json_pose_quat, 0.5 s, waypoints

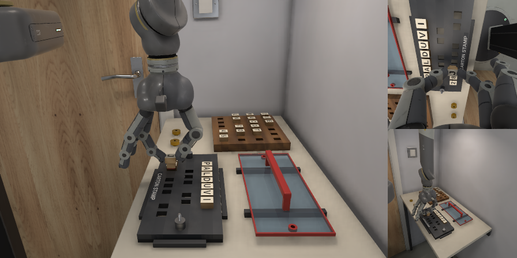R 377 -22 83, 1 1 -100, -98 20 -1, 18, tips 0 -22 175, 30 95 176, 0 20 177, -30 95 177. Camera 347 -590 354, 13 92 -36, 99 -16 -4
{"arm": {"position": [0.377, -0.022, 0.083], "rotation": [0.006, -0.631, 0.776, 0.001], "gripper": 0.018, "thumb": [0.000, -0.022, 0.175], "index": [0.030, 0.095, 0.176], "middle": [0.000, 0.020, 0.177], "ring": [-0.030, 0.095, 0.177]}}

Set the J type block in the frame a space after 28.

{"arm": {"position": [0.370, -0.027, 0.065], "rotation": [0.000, -0.631, 0.776, 0.000], "gripper": 0.004, "thumb": [0.000, -0.009, 0.170], "index": [0.030, 0.094, 0.176], "middle": [0.000, -0.002, 0.168]}}
